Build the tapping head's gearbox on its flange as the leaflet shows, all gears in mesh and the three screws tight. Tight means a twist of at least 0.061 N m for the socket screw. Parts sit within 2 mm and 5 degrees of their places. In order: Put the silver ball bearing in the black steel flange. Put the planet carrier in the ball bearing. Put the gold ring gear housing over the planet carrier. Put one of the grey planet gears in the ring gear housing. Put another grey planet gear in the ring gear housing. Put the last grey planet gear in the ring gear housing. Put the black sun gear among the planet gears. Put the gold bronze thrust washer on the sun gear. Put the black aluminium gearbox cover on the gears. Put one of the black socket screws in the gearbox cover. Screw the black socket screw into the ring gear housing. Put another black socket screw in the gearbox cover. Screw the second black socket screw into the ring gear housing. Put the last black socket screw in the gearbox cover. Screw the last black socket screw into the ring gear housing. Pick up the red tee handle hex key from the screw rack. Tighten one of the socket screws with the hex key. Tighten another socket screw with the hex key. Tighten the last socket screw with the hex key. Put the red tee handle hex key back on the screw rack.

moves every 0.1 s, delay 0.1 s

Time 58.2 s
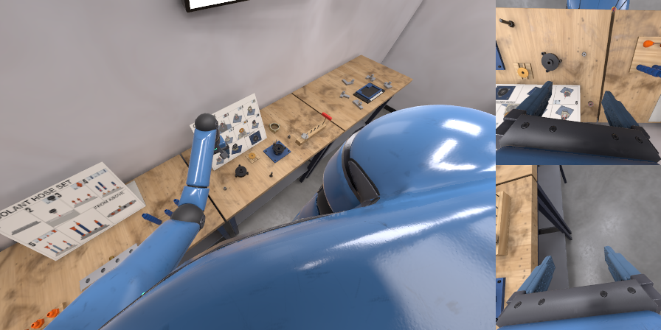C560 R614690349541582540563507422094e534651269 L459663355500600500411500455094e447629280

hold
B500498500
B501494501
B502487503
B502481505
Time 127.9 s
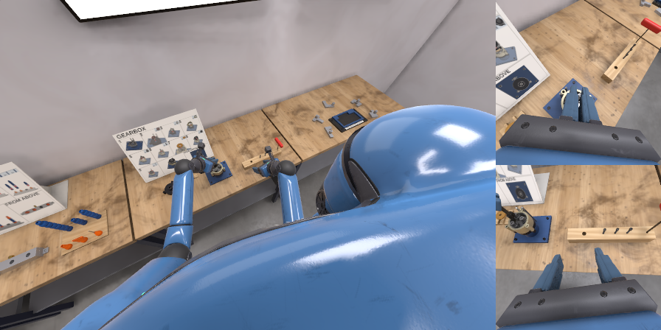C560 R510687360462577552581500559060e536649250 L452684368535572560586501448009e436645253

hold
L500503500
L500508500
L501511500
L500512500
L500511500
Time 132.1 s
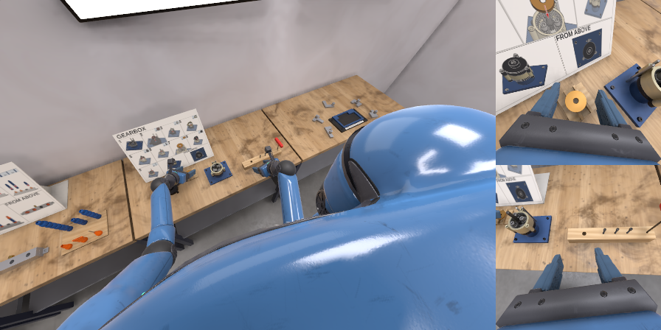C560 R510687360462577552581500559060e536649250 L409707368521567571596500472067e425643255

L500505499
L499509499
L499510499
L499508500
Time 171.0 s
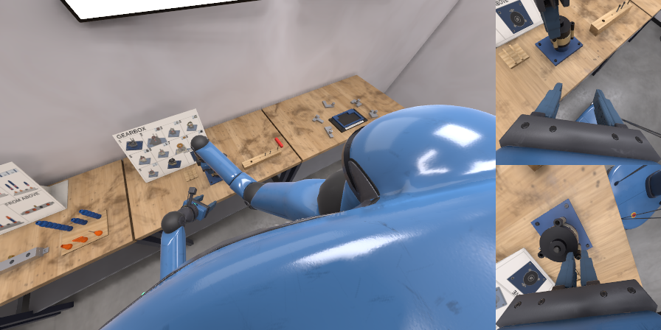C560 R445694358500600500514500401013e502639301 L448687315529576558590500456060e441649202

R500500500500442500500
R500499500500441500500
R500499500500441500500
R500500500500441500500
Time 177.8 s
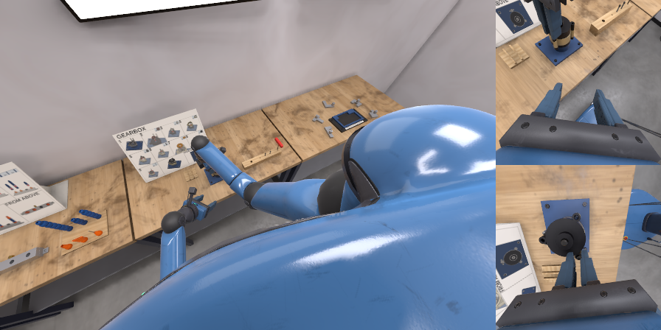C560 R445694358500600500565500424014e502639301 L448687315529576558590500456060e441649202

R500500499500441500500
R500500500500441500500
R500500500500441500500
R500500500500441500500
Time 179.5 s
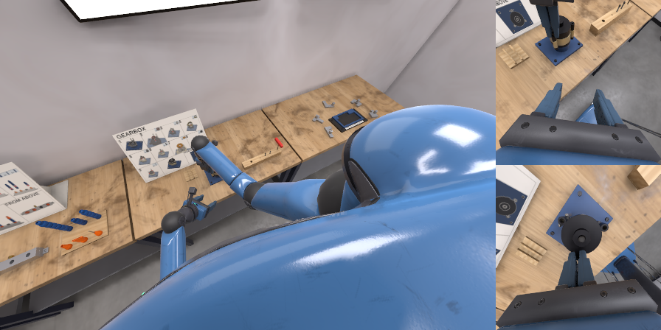C560 R445694358500600500597500474007e502639301 L448687315529576558590500456060e440649201

R499500499500558500500
R499500499500558500500
R499500499500559500500
R499500500500559500500
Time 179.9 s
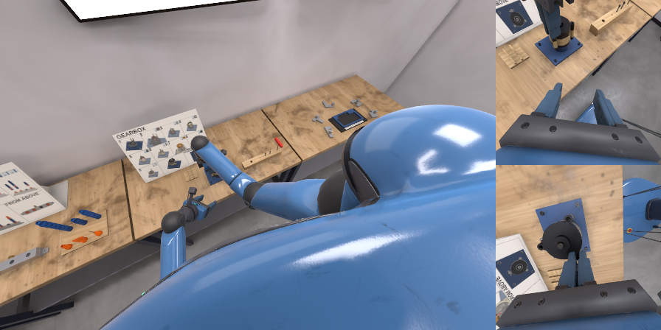C560 R445694358501600500541500409007e502639301 L448687315529576558590500456060e440649201

R499500500500559501500
R499500500500559501500
R499500500500558500500
R499500500500558500500
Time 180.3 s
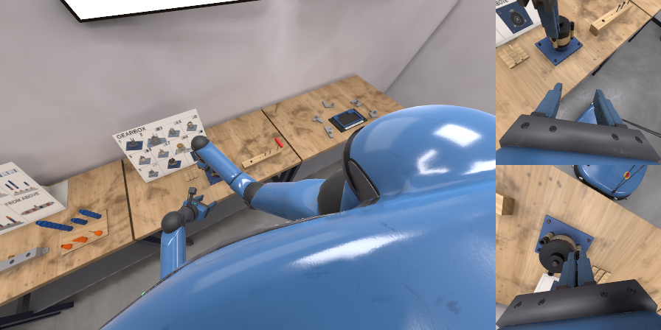C560 R445694358500600500453500412007e502639301 L448687315529576558590500456060e440649202

R499500500500559500500
R499500500500559500500
R499500500500559500500
R499500500500559501500
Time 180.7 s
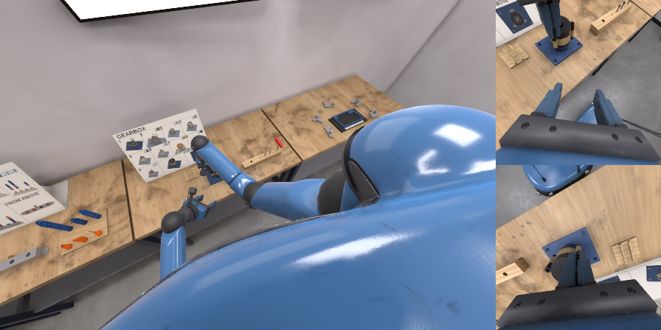C560 R445694358501600499400500492007e502639302 L448687315529576558590500456060e440649202

R499500500501558500500
R499500500501558500500
R500500500500559500500
R500500500500559501500
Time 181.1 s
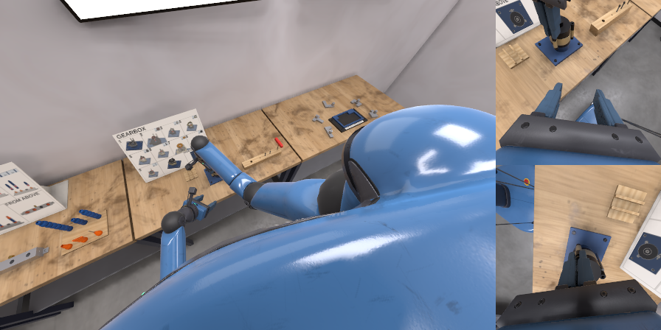C560 R445694358500600500431500573007e502639301 L448687315529576558590500456060e440649202

R500500500500559500500
R500500500500559500500
R500500500500558500500
R500499500500545500500
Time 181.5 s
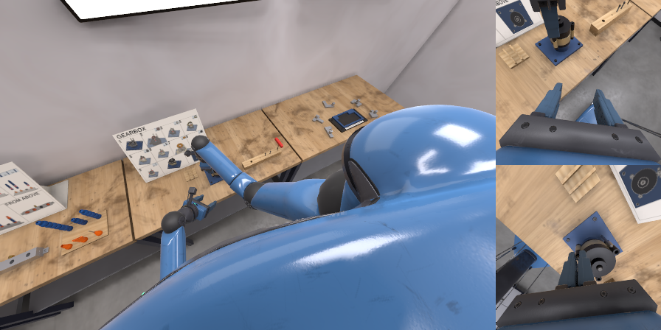C560 R445694358500600500515500599007e502639301 L448687315529576558590500456060e441649202

R500499500500522500500
hold
hold
R500499499500499500510
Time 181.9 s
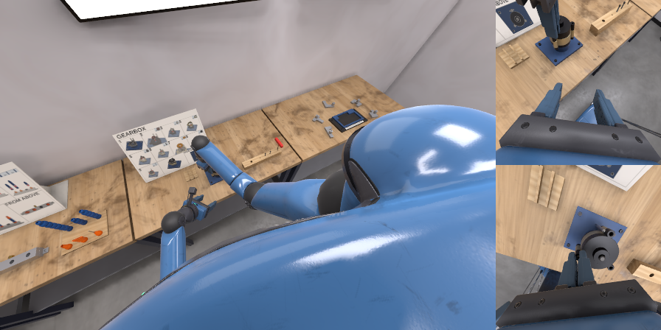C560 R445694358500600500553500585007e502639301 L448687315529576558590500456060e441649201

R500499499500500500506
hold
hold
hold
R500500500
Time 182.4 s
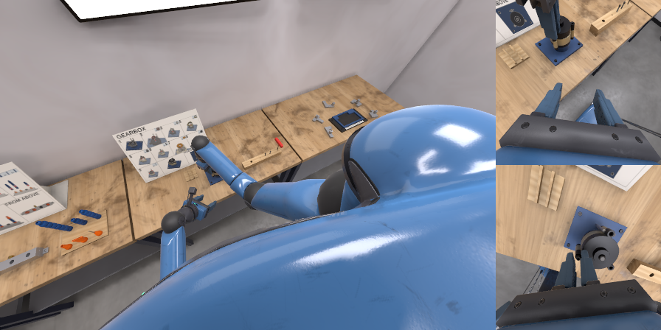C560 R445694357500600500553500585014e502639301 L448687315529576558590500456060e441649201

R500500500500495500500
R500500500500475500500
R500500500500453500500
R500500500500443500500
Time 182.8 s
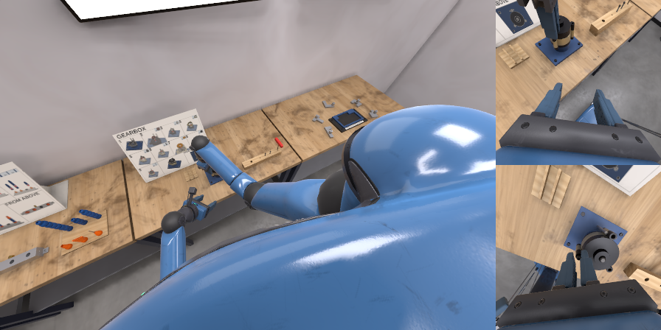C560 R445694357500600500538500592013e502639301 L448687315529576558590500456060e441649202

R500500500500442500500
R500500500500441500500
R500499500500441500500
R500499500500442500500
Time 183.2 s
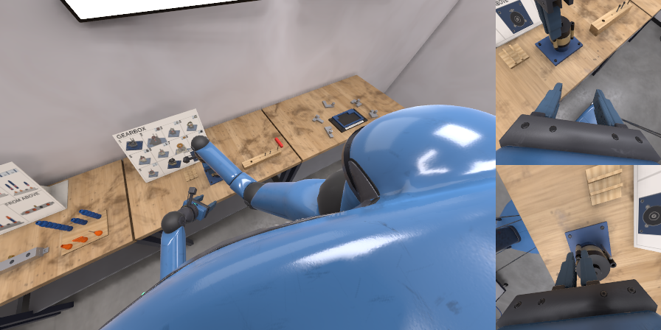C560 R445695358500600500453500588013e502639301 L448687315529576558590500456060e441649202

R500500500500442500500
R500500500500441500500
R500500500500441500500
R500499500500441500500
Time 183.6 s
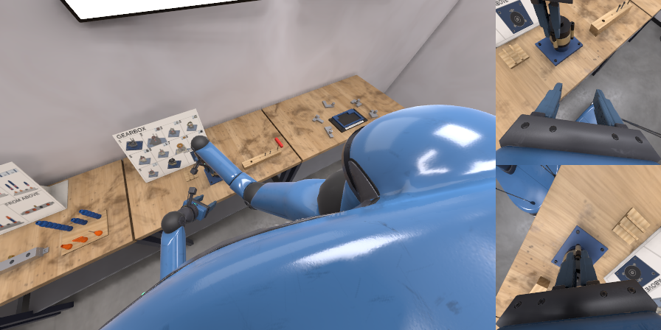C560 R445694358500600500402500519013e502639301 L448687315529576558590500456060e441649202

R501499499500441500500
R501500499500442500500
R500500500499442500500
R500500500500441500500
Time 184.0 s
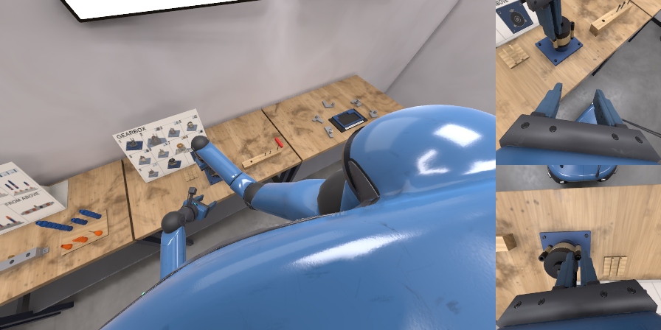C560 R445694357500600500424500435013e502639301 L448687315529576558590500456060e441649202

R500500500500441500500
R500500500500441500500
R500499500500442500500
R500499500500442500500
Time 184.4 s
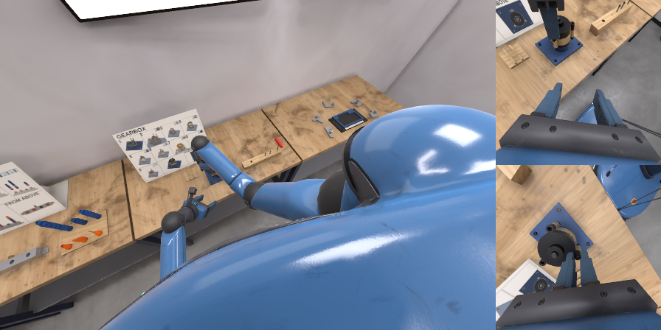C560 R445694357500600500504500400013e502639301 L448687315529576558590500456060e441649202

R500500500500441500500
R500500500500441500500
R500500500500441500500
R500499500500441500500
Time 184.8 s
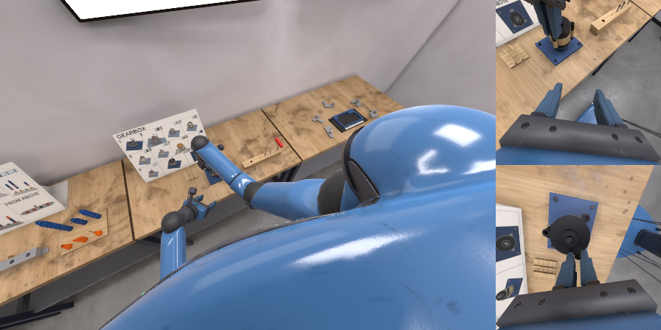C560 R445694358500600500573500432013e502639301 L448687315529576558590500456060e441649202

R500499500500442500500
R500500500500442501500
R500500500500445501487
R500500500500466500500
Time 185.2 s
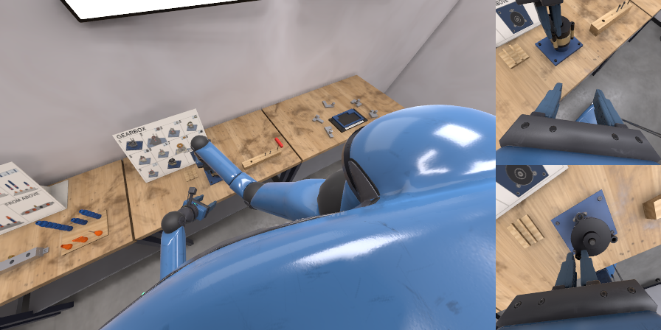C560 R445694358500600500597500525013e502639301 L448687315529576558590500456060e441649202

R500499500500488500500
hold
R500499499500505500500
R500499499500526500500
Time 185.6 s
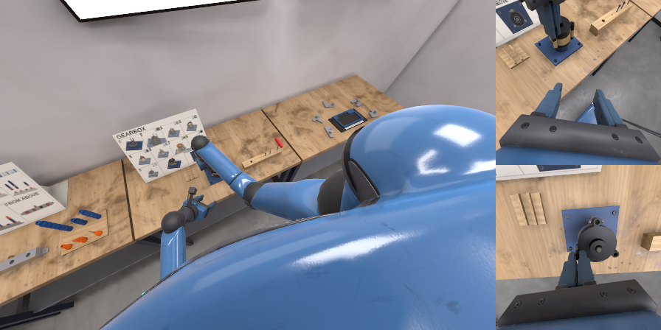C560 R445694358500600500584500554007e502639301 L448687315529576558590500456060e440649201

R500499499500547500500
R500499499500556500500
R500499499500558500500
R499500499500559500500
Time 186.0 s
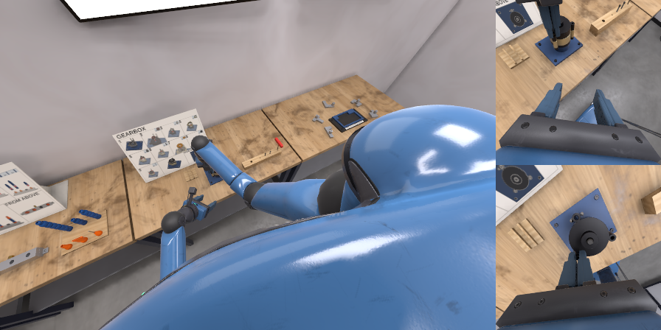C560 R445694358500600500600500497007e502639301 L448687315529576558590500456060e440649201

R499500499500559500500
R499500499500559500500
R499500499500559500500
R499500499500559500500
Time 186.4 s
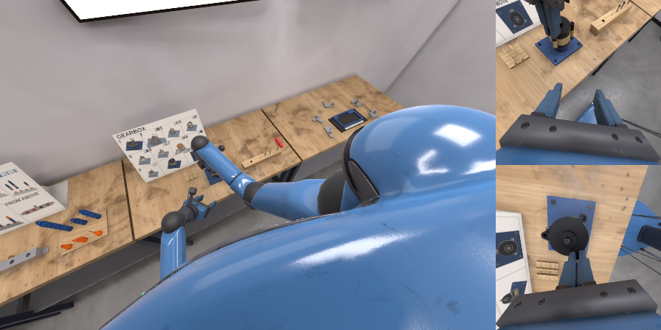C560 R445694358500600500560500420006e502639301 L448687315529576558590500456060e440649202

R499500499500558500500
R499500500500558500500
R499500500500559501500
R499500500500559501500
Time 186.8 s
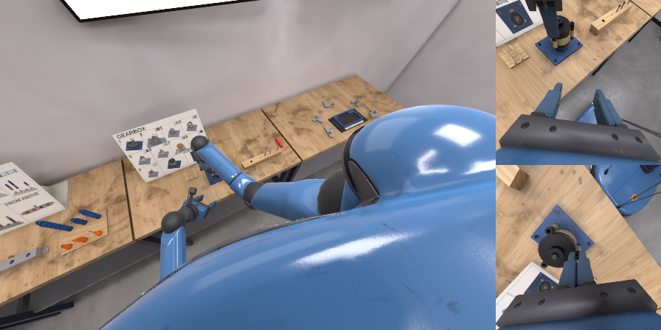C560 R445694358501600500475500403006e502639301 L448687315529576558590500456060e440649202

R499500500500558500500
R499500500500558500500
R499500500500559501500
R499500500500559501500
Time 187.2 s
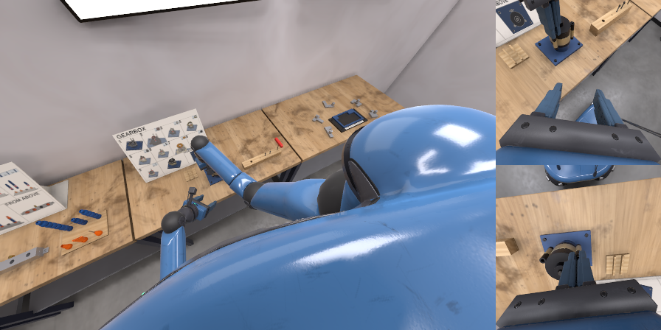C560 R445694358501600500414501449006e502639302 L448687315529576558590500456060e440649202

R499500500500558500500
R499500500500558500500
R499500500500559500500
R499500500500559500500
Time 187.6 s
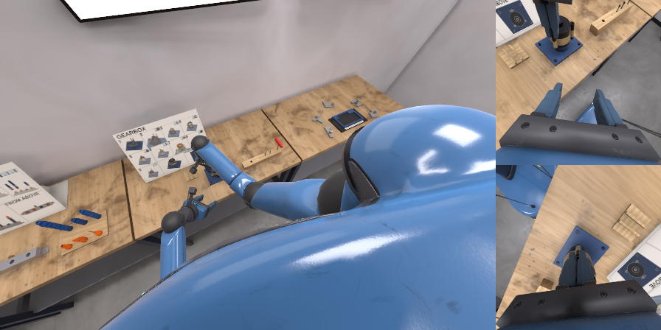C560 R445694358500600500411500546006e502639302 L448687315529576558590500456060e440649202

R500500500500559500500
R500500500501558500500
R500500500501559500500
R500500500500559500500
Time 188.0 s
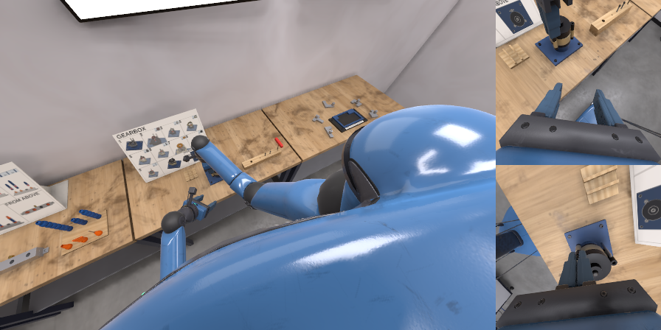C560 R445694358500600500481500598006e502639301 L448687315529576558590500456060e440649202

R500500500500555500500
R500500500500534500500
hold
hold
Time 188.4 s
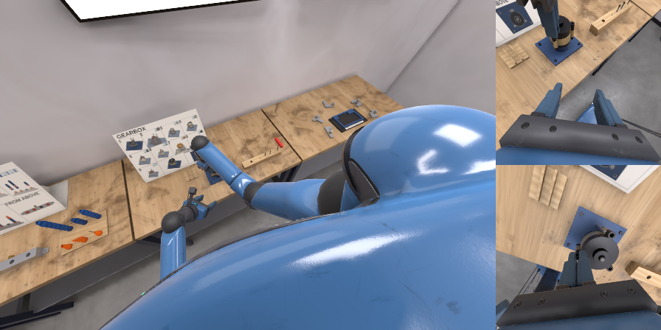C560 R445694358500600500552500586006e502639301 L448687315529576558590500456060e440649202

R500500499500500500500
hold
R500500499500500500510
R500500499500500500507
hold
R500500500
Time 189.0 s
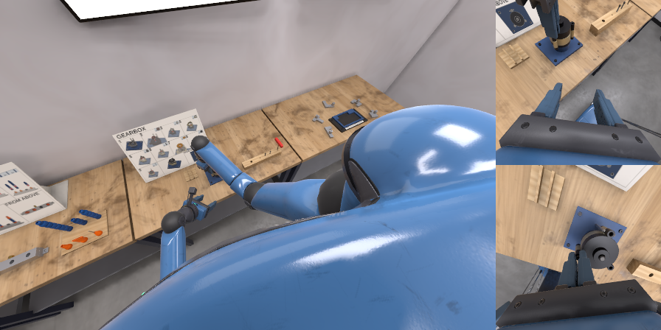C560 R445694357500600500553500585014e502639301 L448687315529576558590500456060e440649201

hold
hold
hold
hold
R500494500
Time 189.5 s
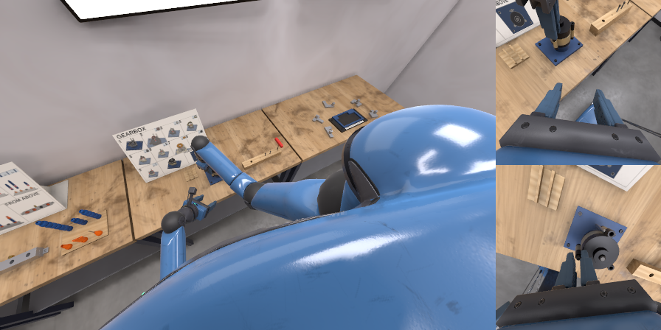C560 R445695358500600500553500585013e502639301 L448687315529576558590500456060e441649201

R503488501500498500509
R517487508500485500500
R533490516500471500500
R543496520500464500500
